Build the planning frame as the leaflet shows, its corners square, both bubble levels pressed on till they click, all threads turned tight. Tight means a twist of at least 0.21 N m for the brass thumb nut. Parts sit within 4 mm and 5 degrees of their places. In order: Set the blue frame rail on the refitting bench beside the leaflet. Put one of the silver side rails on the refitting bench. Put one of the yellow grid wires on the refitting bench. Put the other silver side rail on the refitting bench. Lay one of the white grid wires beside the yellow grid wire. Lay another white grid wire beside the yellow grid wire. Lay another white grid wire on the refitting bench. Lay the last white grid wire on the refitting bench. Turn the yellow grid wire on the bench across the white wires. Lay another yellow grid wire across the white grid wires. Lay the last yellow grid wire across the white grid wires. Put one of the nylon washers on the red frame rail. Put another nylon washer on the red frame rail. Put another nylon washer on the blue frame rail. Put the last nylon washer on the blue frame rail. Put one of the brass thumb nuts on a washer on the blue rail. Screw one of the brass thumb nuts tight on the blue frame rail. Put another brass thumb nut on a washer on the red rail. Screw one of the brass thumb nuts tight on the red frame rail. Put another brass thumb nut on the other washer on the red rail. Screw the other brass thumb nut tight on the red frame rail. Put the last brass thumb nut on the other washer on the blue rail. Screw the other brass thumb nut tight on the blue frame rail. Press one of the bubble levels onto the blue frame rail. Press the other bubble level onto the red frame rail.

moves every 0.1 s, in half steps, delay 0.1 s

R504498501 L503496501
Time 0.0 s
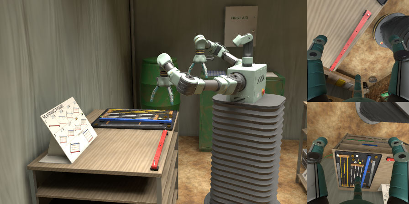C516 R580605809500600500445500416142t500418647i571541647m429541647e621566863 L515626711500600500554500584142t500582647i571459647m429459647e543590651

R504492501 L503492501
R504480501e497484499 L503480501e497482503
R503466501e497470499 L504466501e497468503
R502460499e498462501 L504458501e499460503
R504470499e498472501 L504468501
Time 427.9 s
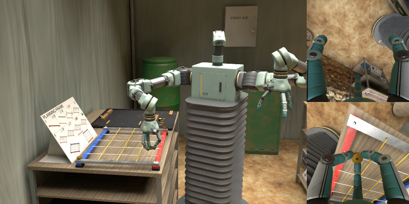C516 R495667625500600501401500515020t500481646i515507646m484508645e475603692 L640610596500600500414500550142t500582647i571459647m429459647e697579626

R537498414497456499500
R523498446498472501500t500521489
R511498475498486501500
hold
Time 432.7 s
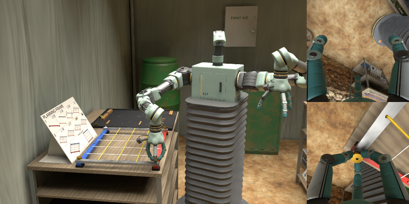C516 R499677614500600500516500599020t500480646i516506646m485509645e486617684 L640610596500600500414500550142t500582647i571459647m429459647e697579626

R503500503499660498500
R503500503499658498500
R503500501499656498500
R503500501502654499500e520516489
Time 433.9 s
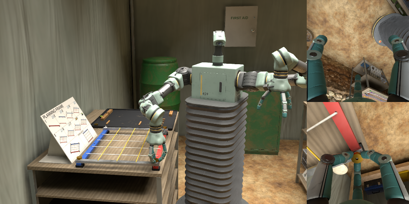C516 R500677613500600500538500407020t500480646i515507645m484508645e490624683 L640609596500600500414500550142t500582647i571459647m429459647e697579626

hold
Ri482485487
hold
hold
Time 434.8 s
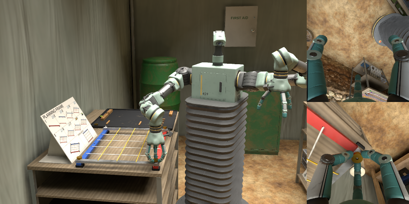C516 R500677613500600501505501400023t500479646i517508646m483509646e491624683 L640610596500600500414500550142t500582647i571459647m429459647e697579626

R501494504500408500500t500496500i503501500m497501500e484446495
R499494504499372498500t500498500i503501500m498501500
R501496504499356498500
R499496504499352498500t500499500i503502500m498502500
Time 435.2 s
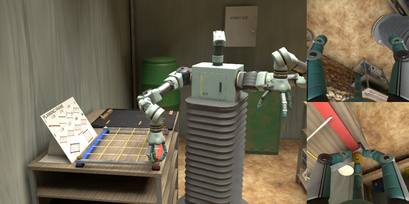C516 R500676613499600500543500410030t500475646i520510646m480510646e488617683 L640610596500600500414500550142t500582647i571459647m429459647e697579626

R499498504500350500500i502503500
R499496504500350500500t500499501m498502501
R499498504500348500500t500499501
R499496504500348500500
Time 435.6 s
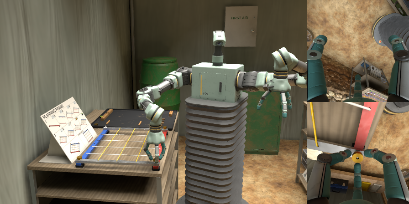C516 R500676613500600500595500470035t500474646i522512646m478512646e486612683 L640610596500600500414500550142t500582647i571459647m429459647e697579626

R499498504500348500500i501501500m500501500
R499498504500350500500
R499498504500350500500
R499498504498350501500
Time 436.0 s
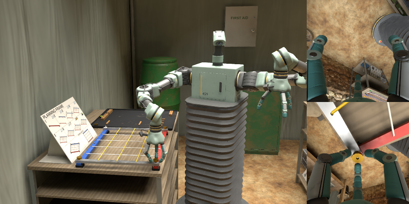C516 R500676614500600500586500552036t500474647i523513646m477513647e486608683 L640610596500600500414500550142t500582647i571459647m429459647e697579626

R499498504498350501500
R497498505500350500500
R497496503500348500500
R499498503500348500500
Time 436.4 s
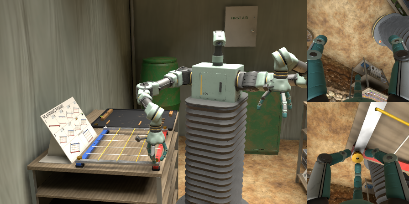C516 R499676614500600500519500598037t500474647i523513646m477513647e485605682 L640610596500600500414500550142t500582647i571459647m429459647e697579626

R499498503500348500500
R499498503500350500500
R499498503500350500500
R498496501500350500500
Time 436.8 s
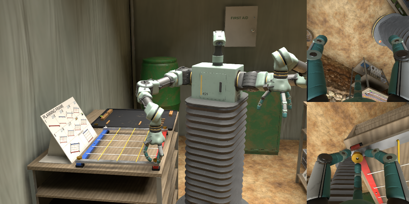C516 R499677614500600500440500580037t500474647i523513646m477513647e485601682 L640610596500600500414500550142t500582647i571459647m429459647e697579626

R500498500500348500500t500505500i497498501m504498500
R501498502500348500500t500506500i492495501m504497500
R501498502500348500500t500506500i496498500m504497500
R499498503500350500500t500505500i495497500m504497500
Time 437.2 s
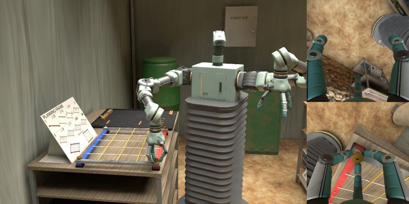C516 R499677613500600500400500508030t500478647i520512647m480512647e486599681 L640610596500600500414500550142t500582647i571459647m429459647e697579626

R499498503500358500500t500501500i498499500m502499500
R499498503500396500500t500506497i492495496m507496497
R499498503500448500500t500512494i486492492m514493493
R497498503500526500500t500516492i482489489m518490489e504512499
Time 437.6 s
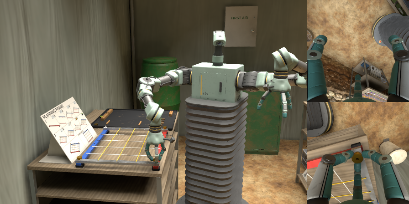C516 R499677613500600500423500436023t500480647i516509647m482510647e487597680 L640610596500600500414500550142t500582647i571459647m429459647e697579626

R497496503500592500500i483490490
R497496505500636500500i483491491
R497496505500656500500i482493491m516490491
R497496505500660500500
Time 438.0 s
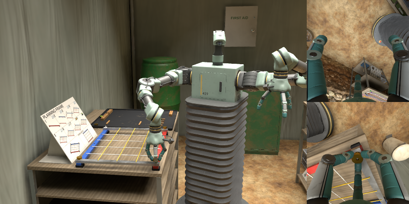C516 R499677613500600500408500462021t500481646i516507646m484510646e487599681 L640610596500600500414500550142t500582647i571459647m429459647e697578626

R497496505500662500500
R500496506500660500500i482493490m515489491
R500496506500660500500
R500496506500660500500
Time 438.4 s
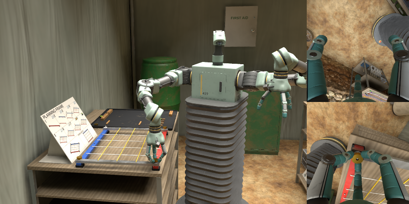C516 R499677613500600500412500548021t500481646i516507646m484510646e486601681 L640610596500600500414500550142t500582647i571459647m429459647e697579626

R502496506500662500500e502524499
R502496506500662500500
R504496505500662500500
R504496505500660500500
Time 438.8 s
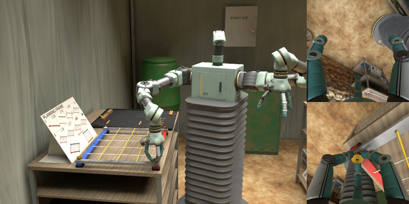C516 R499677614500600500482500598021t500481646i515508646m484509646e485603682 L640610596500600500414500550142t500582647i571459647m429459647e697579626

R503496503500660500500i482494491m515488491
R503496503500660500500
R503496503500662500500
R503496501500662500500
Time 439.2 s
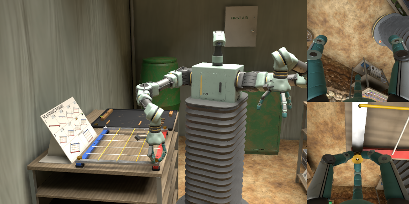C516 R499677614500600500565500576021t500481646i515508646m483509646e485606683 L640609596500600500414500550142t500582647i571459647m429459647e697579626

R503496501500662500500e511530496
R502496499500660500500
R502496499500660500500
R500496500500660500500
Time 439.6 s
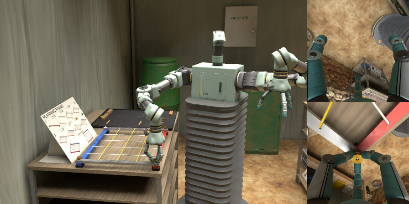C516 R500677614500600500599500486021t500481646i515508646m483509646e486612683 L640609596500600500414500550142t500582647i571459647m429459647e697579626

R499496498498660501500
R499496498498660501500
R497496499498662501500
R497496499500662500500
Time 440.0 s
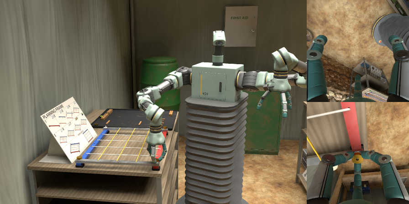C516 R500677614500600500551500414021t500481646i515508646m483509646e487616683 L640610596500600500414500550142t500582647i571459647m429459647e697579626

R496496501500654500500
R496496501500612500500
hold
hold
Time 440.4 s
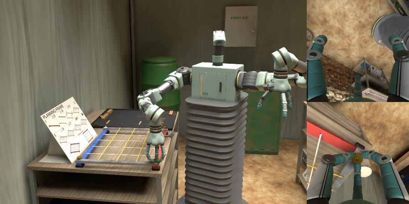C516 R500677613500600501481501402021t500481646i515508646m483509646e488619683 L640610596500600500414500550142t500582647i571459647m429459647e697579626

hold
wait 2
Rt500508497i491496496m509494496
R499494503t500501500i499500500m501500500
Rt500499500i501501500m499501500
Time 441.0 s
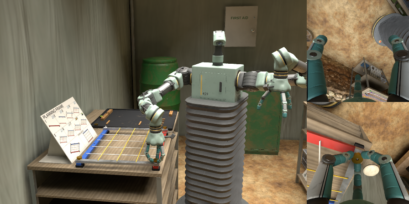C516 R500677613500600500471501404021t500481646i515508646m483509646e488619683 L640610596500600500414500550142t500582647i571459647m429459647e697579626

R499494504498492501500t500498500i502501500m498501500
R499494504500454500500t500497499i503502499m497501499
R499494504500408500500t500495500i505503500m496502500e501488496
R499496504500370500500i505503500
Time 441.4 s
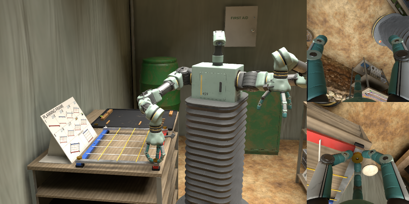C516 R500676613500600500476500403027t500478647i518510646m481510646e488619683 L640610596500600500414500550142t500582647i571459647m429459647e697579626

R499498504500354500500m498502501
R499496504500348500500t500499500
R499496504500348500500
R499498504500348500500
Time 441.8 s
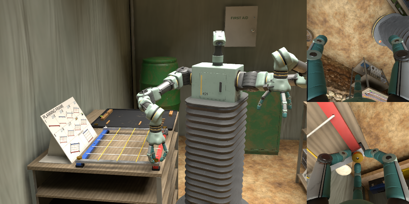C516 R500676613500600500549500413036t500474647i522512646m477512647e487615683 L640610596500600500414500550142t500582647i571459647m429459647e697579626

R499498504500348500500m500501500
R499498504500348500500
R499498504500348500500
R499498504500348500500
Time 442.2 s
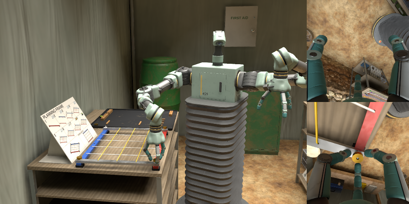C516 R499676614500600500598500479036t500474647i523513646m477513647e486611683 L640610596500600500414500550142t500582647i571459647m429459647e697579626

R499498503499348498500
R499498503499346498500
R497496503500346500500
R499498503500346500500
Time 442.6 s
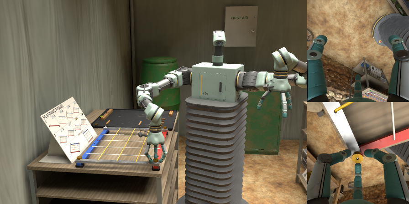C516 R499677614500600500581500559036t500474647i523513646m477513647e485607683 L640610596500600500414500550142t500582647i571459647m429459647e697579626

R499496503498348501500
R499498503500348500500
R499498503500348500500e508492491
R499498503500348500500
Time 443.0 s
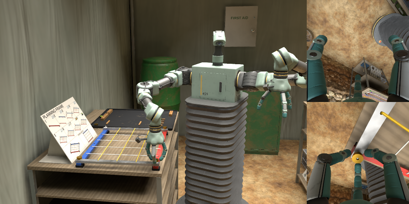C516 R499677614500600500509500600036t500474647i523513646m477513647e485603682 L640610596500600500414500550142t500582647i571459647m429459647e697579626

R501498502500348500500
R501498502500348500500
R501496502500348500500
R501496502500348500500
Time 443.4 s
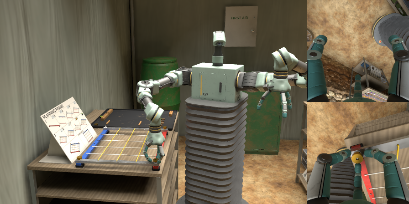C516 R499677613500600500431500573036t500474647i523513646m477513647e486601681 L640610596500600500414500550142t500582647i571459647m429459647e697579626

R501498502499348498500t500505500i497499501m504497500
R501498502499346498500m505497500
R501498502500346500500t500505500i496498500m505497500
R501498504500346500500t500505500i495497500m505497500
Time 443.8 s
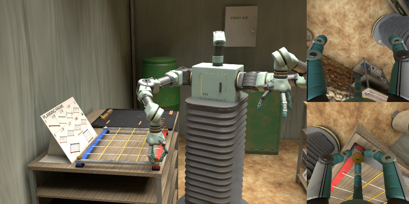C516 R499677613500600500400500497030t500477647i521512647m480512647e486599681 L640610596500600500414500550142t500582647i571459647m429459647e697579626

R501498504500356500500i495497500
R501498504500394500500t500505497i494496497m507496496
R499498503500448500500t500510495i488493493m515492492
R499498503500526500500t500514492i485491490m519490488
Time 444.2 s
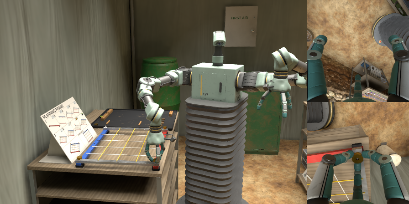C516 R500677613500600500432500426023t500480647i516509647m482510647e487597680 L640610596500600500414500550142t500582647i571459647m429459647e697579626

R499496503500592500500t500510496i490495495m514493493
R499496503498636501500m513493493
R499496503498654501500t500510496i488497495m513491493e499522503
R499496503498660501500i489498495m512491494
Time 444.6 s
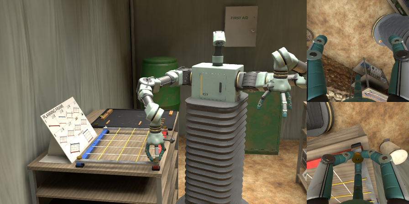C516 R499677613500600501413500450021t500481646i516507646m484510646e487598680 L640610596500600500414500550142t500582647i571459647m429459647e697579626

R497496503499660498500t500511495i487497494m514490492
R497496505500662500500t500512494i485495492m516489490
R497496505500662500500t500514493i483493491m518488489
R497496505500662500500i484494491
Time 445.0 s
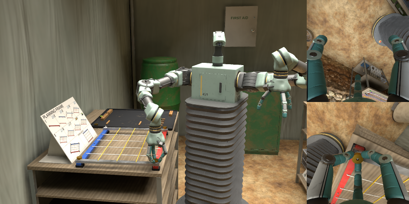C516 R499677613500600500406500535021t500481646i516508646m484510646e486601681 L640610596500600500414500550142t500582647i571459647m429459647e697579626

R499496504500660500500
R500496506500660500500t500513494
R500496506500660500500
R500496506500662500500
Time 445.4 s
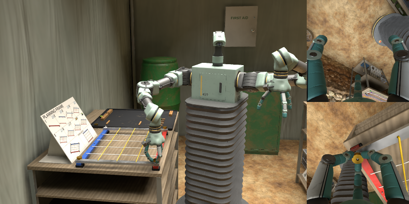C516 R499677613500600500469500595021t500482646i516508645m484510646e486603682 L640610596500600500414500550142t500582647i571459647m429459647e697579626

R502496506500662500500
R501496504500662500500e505526503
R501496504500660500500
R501496504500660500500i484495492m518487489
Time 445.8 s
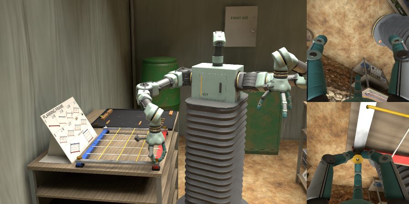C516 R499677614500600500555500584021t500482646i516508645m484510646e485606682 L640610596500600500414500550142t500582647i571459647m429459647e697579626

R501496504500660500500
R503496503500662500500
R503496503500662500500
R503496501500662500500
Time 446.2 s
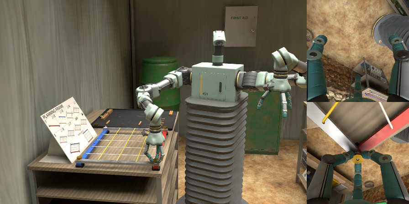C516 R499677614500600500599500510021t500482646i516508645m484510646e485610683 L640610596500600500414500550142t500582647i571459647m429459647e697579626

R503496501500660500500
R501496502500660500500
R500496500500660500500i483496492e517534494
R500496500500660500500
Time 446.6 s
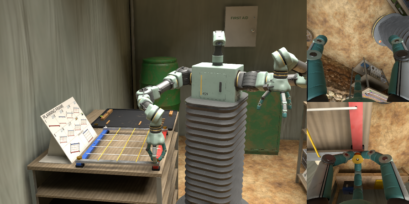C516 R500677614500600500570500429021t500482646i516508645m484510646e486614683 L640610596500600500414500550142t500582647i571459647m429459647e697579626

R500496500500652500500
R498496501500612500500
hold
R499496503
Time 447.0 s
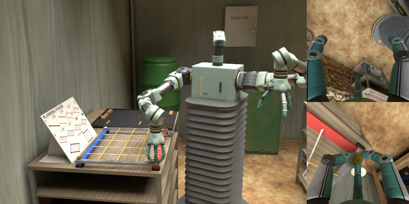C516 R500677613500600501495501400021t500481646i515509645m483509646e488619683 L640610596500600500414500550142t500582647i571459647m429459647e697579626

R499496503498506501500
hold
hold
hold
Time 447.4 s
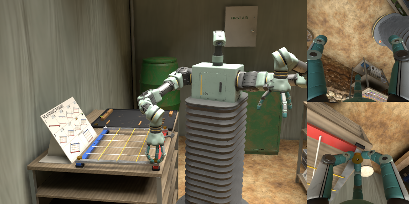C516 R500677613500600500484500401021t500482646i515509645m483509646e488619683 L640610596500600500414500550142t500582647i571459647m429459647e697579626

R499494503t500507497i492498497m510493495
Rt500501500i499500500m501500500
R499492503t500499500i501501500m499501500
R499494503500492500500t500498500i502502500m498501500
R499494504500454500500t500497499i503502499m497502499
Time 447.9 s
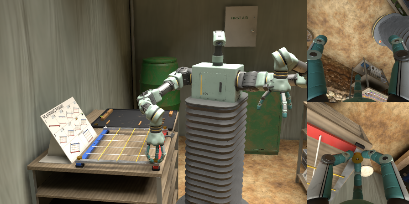C516 R500677613500600500484500401025t500479647i517509646m482510647e488619683 L640610596500600500414500550142t500582647i571459647m429459647e697579626

R499496504500410500500t500495500i504503500m496502500
R499496504500374500500t500495500i504502501m496502500
R499498504500358500500t500497500i503502501
R499498504500352500500i502501501
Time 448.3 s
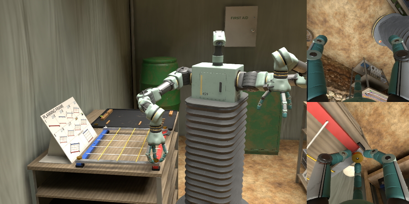C516 R500676613500600500531500405034t500474646i521512646m478512647e487617683 L640610596500600500414500550142t500582647i571459647m429459647e697579626

R499498504500350500500
R499496504500350500500i501501500
R499498504500350500500
R497496505500350500500
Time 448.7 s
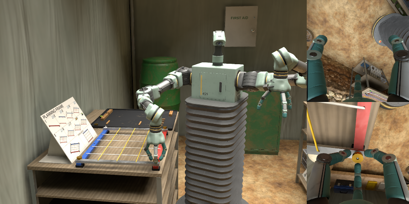C516 R500677614500600500591500459036t500474646i522513647m477513647e486612683 L640610596500600500414500550142t500582647i571459647m429459647e697579626

R497498505500350500500
R497496503500352500500
R499498503500352500500
R499498503500352500500
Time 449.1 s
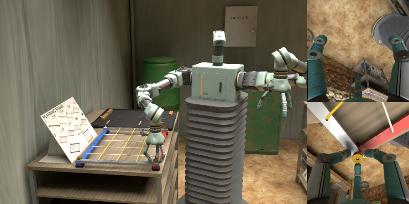C516 R499677614500600500592500540037t500474646i523513646m477513647e485608683 L640610596500600500414500550142t500582647i571459647m429459647e697579626

R499498503500350500500
R499498503500350500500
R499496503500350500500
R499498503500350500500
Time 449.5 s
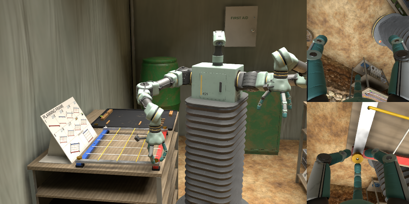C516 R499677614500600500533500595037t500474646i523513646m477513647e485605682 L640610596500600500414500550142t500582647i571459647m429459647e697579626

R500498500500350500500e509492495
R500498500500350500500
R501498502500352500500
R501498502500352500500
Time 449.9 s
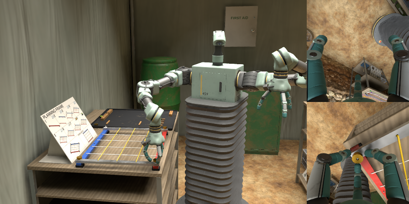C516 R499677613500600500452500588037t500474646i523513646m477513647e486602681 L640610596500600500414500550142t500582647i571459647m429459647e697579626

R501498502499350498500
R501498504499350498500
R501498504499350498500t500503500i497498500m504498500
R501498504500350500500t500509500i496497500
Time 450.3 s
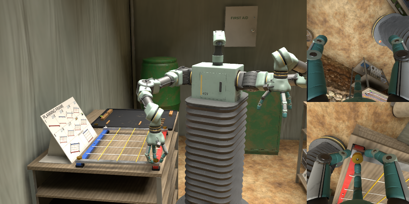C516 R499677613500600500403500524036t500474646i523513646m477513647e487600681 L640610596500600500414500550142t500582647i571459647m429459647e697579626

R501498504498350501500t500504500m505498500
R501496502498350501500t500504500i496498500m505498500
R499496504500358500500t500499500i496498500m505497500
R499498504500398500500t500502500i497499499m503498499
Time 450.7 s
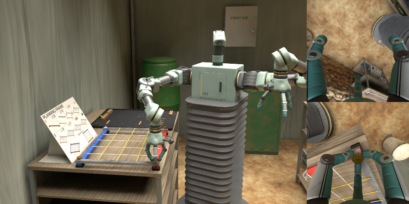C516 R499677613500600500417500444025t500479647i518510647m482510647e487598680 L640610596500600500414500550142t500582647i571459647m429459647e697579626

R499498504500450500500t500508497i491495496m510495495
R501498502500528500500t500513494i486491492m516493491
R501496502500592500500t500513494i486490492m516494491
R500496500500636500500t500510496i489492494m512496494
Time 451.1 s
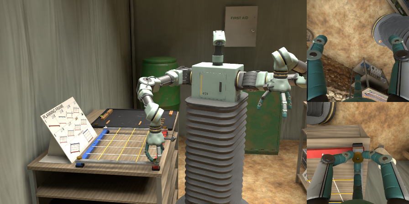C516 R499677613500600500431500427021t500481646i516510646m484508646e487597680 L640610596500600500414500550142t500582647i571459647m429459647e697579626

R498496501500654500500t500511495i487492493m514495493e503522497
R498496501500660500500t500512494i486491491m516493492
R498496501498662501500t500514493i484490490m517492490
R498496501498662501500
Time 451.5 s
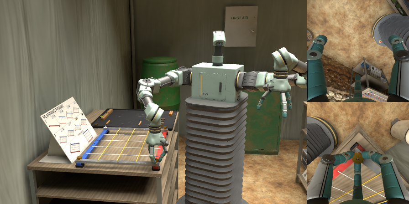C516 R499677614500600501400500501021t500481646i516509645m484509646e487599680 L640610596500600500414500550142t500582647i571459647m429459647e697579626

R496496501498662501500
R497496503500662500500i485489491m518493491
R497496503500664500500
R497496503500664500500
